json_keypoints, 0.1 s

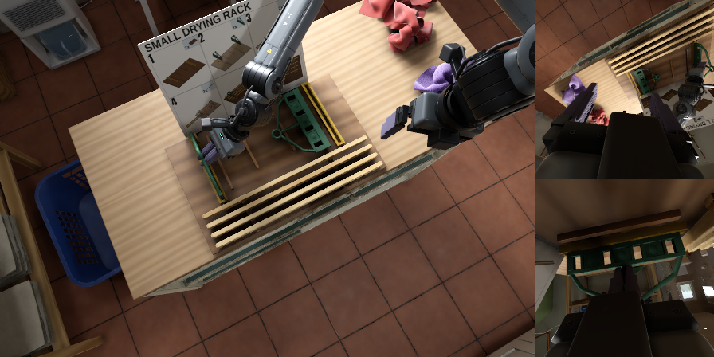R 742 -180 968, 74 1 -67, -1 100 1, 8. L 385 73 1288, 2 -13 -99, 81 -58 9, 94. Base. Camera 732 174 1880, -12 -24 -96, -89 45 0
{"right": {"points": [653.4, -181.3, 1048.5, 742.5, -193.5, 968.0, 742.3, -166.0, 968.2]}, "left": {"points": [382.9, 88.7, 1407.4, 430.9, 40.1, 1293.5, 338.9, 106.7, 1283.4]}, "base": [0.0, 0.0, 0.000]}

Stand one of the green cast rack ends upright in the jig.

{"right": {"points": [653.3, -181.1, 1045.2, 742.6, -189.7, 964.9, 742.5, -169.7, 965.1]}, "left": {"points": [383.2, 88.6, 1407.6, 431.2, 40.0, 1293.7, 339.2, 106.5, 1283.6]}}
